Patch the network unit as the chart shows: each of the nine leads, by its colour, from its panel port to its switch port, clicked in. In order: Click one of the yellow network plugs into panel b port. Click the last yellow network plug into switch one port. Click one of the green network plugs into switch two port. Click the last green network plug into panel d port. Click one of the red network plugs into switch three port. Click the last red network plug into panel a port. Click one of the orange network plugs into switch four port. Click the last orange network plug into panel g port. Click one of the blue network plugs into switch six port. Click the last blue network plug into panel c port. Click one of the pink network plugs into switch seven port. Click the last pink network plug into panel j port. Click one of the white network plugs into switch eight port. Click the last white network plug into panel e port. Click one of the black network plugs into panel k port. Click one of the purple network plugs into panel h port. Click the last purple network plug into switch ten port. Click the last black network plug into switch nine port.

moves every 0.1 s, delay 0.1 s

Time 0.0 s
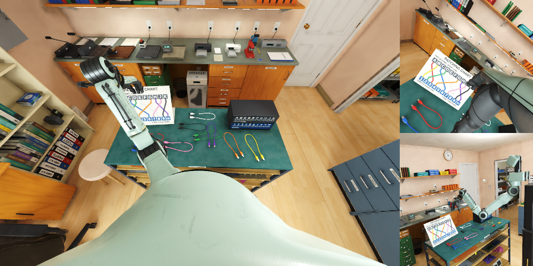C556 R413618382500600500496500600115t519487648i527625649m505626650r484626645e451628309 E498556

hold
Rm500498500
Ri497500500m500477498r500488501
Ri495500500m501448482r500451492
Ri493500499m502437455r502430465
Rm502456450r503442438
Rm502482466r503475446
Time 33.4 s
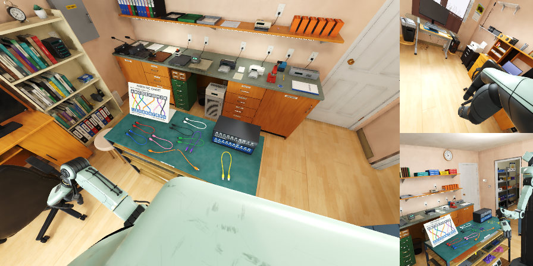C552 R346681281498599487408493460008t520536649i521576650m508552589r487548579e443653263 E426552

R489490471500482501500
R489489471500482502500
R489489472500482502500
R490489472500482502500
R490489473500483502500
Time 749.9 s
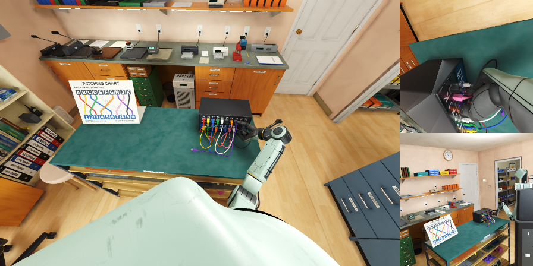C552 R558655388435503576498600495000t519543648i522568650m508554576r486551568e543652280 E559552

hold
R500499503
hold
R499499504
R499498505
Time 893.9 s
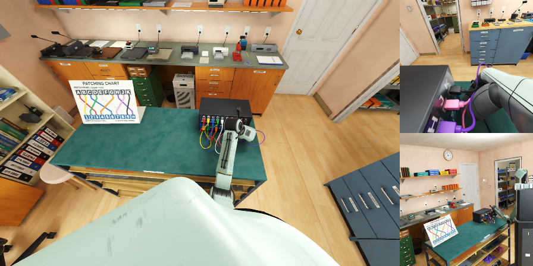C552 R570671388501579561593521471000t516544648i522571650m509554576r487552568e521657282 E559552

R499501504500500499500
R500502504500500503500
R499502505500499501500
R499502505499499496500
R499501505499500498500
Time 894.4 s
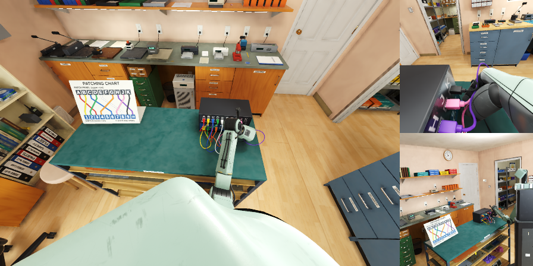C552 R570671388502579561594519472000t516544648i522571650m509554576r487552568e520657283 E559552

R499501505500500502500
hold
R499501503499500500500
R499501503499500499500
hold
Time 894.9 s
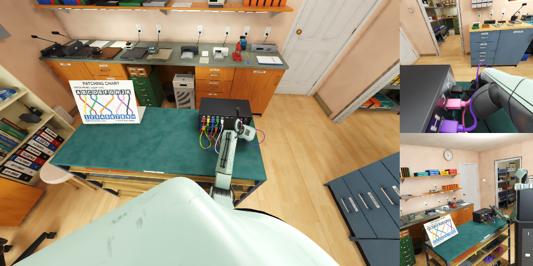C552 R570671389502580561594519471000t516544648i522571650m509554576r487552568e520657283 E559552

hold
hold
R499501502
R500501501
R500501501
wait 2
Rt504512497i502487496m500500501r500500501
Rt504504499i501494498m499499505r500498505
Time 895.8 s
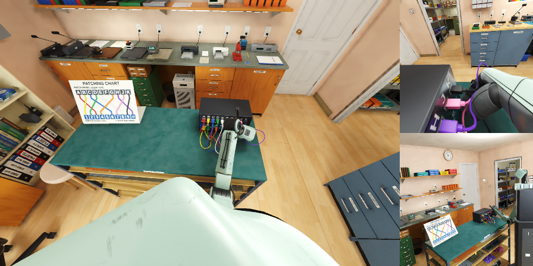C552 R570671388502579561594519472000t516544648i522571650m509554576r487552568e520657282 E559552

Rt503496500i499502499m500496508r500497509
Rt503493501i499505500m500499506r500500508
Rt503493500i499505500m500500504r500499507
Rt502494500i499504500m500500503
Rt501496500m500500503
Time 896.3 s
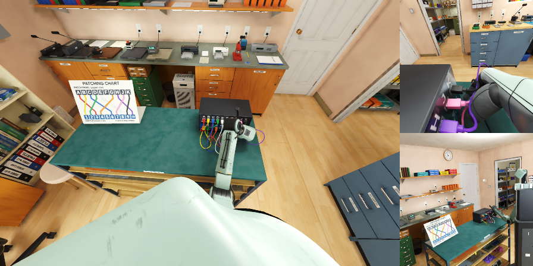C552 R570671388502580561594519472007t519537649i521576650m508552585r487549579e520657282 E559552

Rt501497500i500500501m500500503
Rt500499500i500499500m499501503
Rt500506499i501495499m499501501r500500499
R499500500500500499500t500511498i501491497m500500497r500500496
R499500500501499497500t501511498i501492498
R499501499501498494500t501506499i501495499m500500496r500500496
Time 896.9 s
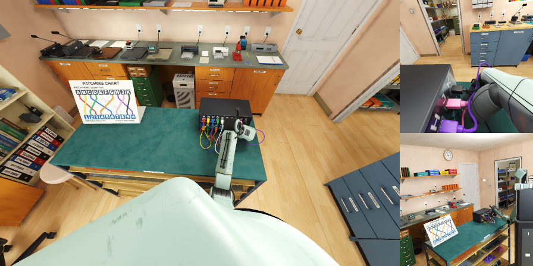C552 R570671388502579561594519472003t520540647i521572649m508552588r487549578e520657282 E559552

R499502498502496492500t500497501i500503501m500500496r500500497
R498503497503495491500t500497501r500501497
R498503497503496491500m500500499r500501499
R499502497503496492500m500500502r500500502
R499501498503497494500t499497500i499502500m500500506r500499507
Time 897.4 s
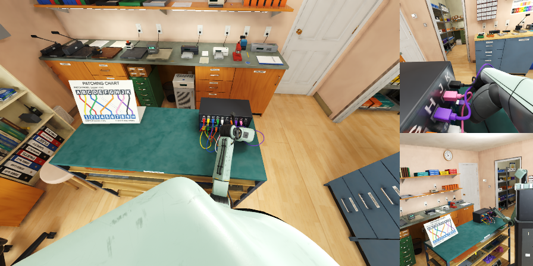C552 R570672387509576564598506479004t520540648i522574650m508552582r487549573e518660275 E559552

R499501499502498496500m500500506
Rm500500504
Rt500499500m500500502
hold
hold
R501499500
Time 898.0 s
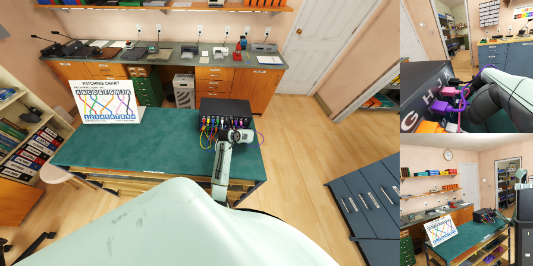C552 R570672387512573567599500483008t519537648i521576650m508552589r487548580e516662271 E559552

R502499499500501499500
hold
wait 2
Rt500502500i500498500
Rt500504500i500496500
hold
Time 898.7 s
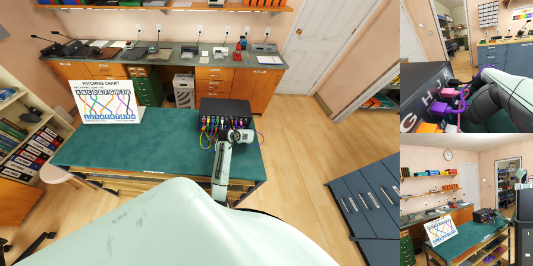C552 R570672387513573567598499482006t519538648i521575650m508552589r487548580e516662271 E559552

Rt500503500i500496500
Rt500503500i500496500
Rt500499500i500496500
Rt501511497i502489497m500500499r500500498
Rt503525491i505476490m500500496r500500496
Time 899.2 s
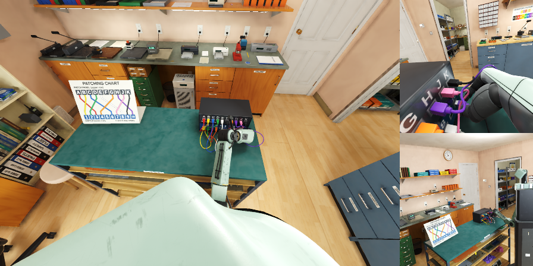C552 R570672387513573567598499482002t519540649i521570650m508552589r487548580e516662271 E559552

Rt504534486i506468484
Rm500500496r500500496
R499500501m500500496r500500497
Rt504532486m500500496r500500497
Ri505468484m500500496r500501497
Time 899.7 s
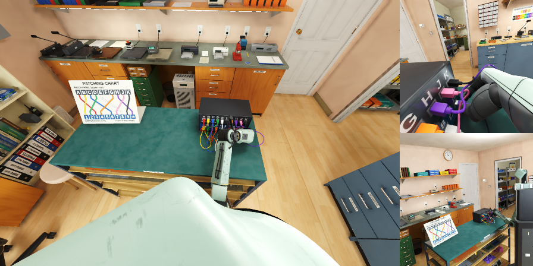C552 R570672387513573567598499482000t519543648i523569650m508552583r487548574e516662271 E559552

hold
Rm500500496r500501497
hold
R499500501500501500500t505533486m500501497r500501497
R499500503500503500500
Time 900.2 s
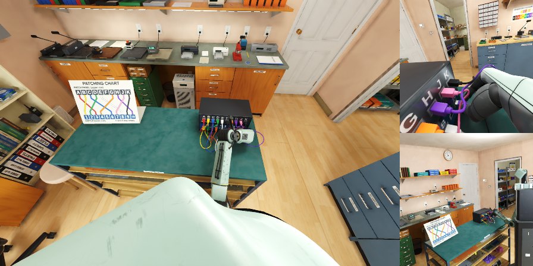C552 R570672387513573567598499482000t519543648i522569650m508552578r487550570e516662271 E559552

R498501506500504500500
R498501508500505500500m500501499r500501499
R498500509498505501500
R499499512495505501500
R499500512496505501500
